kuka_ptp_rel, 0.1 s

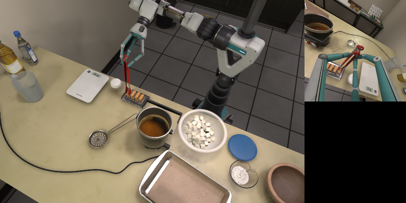R joints 143 91 -105 117 -92 66 -72, 569 -369 261, 81 15 -56, 18 -98 0, 8, tips 0 -23 198, 4 1 198, -3 2 200. Torso joints 280. Base. Camera 1086 210 1040, -46 -35 -82, -64 77 3

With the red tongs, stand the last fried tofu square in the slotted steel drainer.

GRIP(25.6)
SET_thumb({thumb_x 0.0, thumb_y -3.0, thumb_z 1.0})
SET_index({index_x 4.0, index_y 2.0, index_z 2.0})
SET_middle({middle_x -4.0, middle_y 2.0, middle_z 2.0})
